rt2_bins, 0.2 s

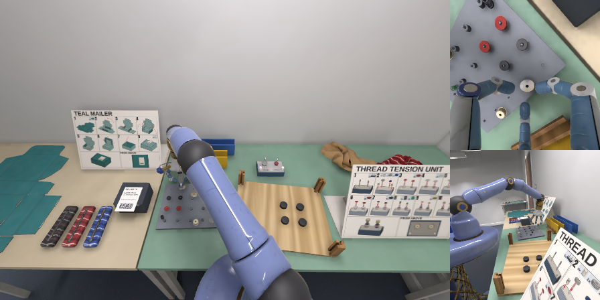R 607 147 45, -22 10 -97, 97 -5 -23, 36, tips 0 -26 132, 23 13 133, -22 13 133. Base. Camera 18 126 789, 69 -22 -69, -31 -95 0

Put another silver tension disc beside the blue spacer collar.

0 128 127 115 128 128 128 190 128 128 128 128 128 128 128 128 128 128 128 128
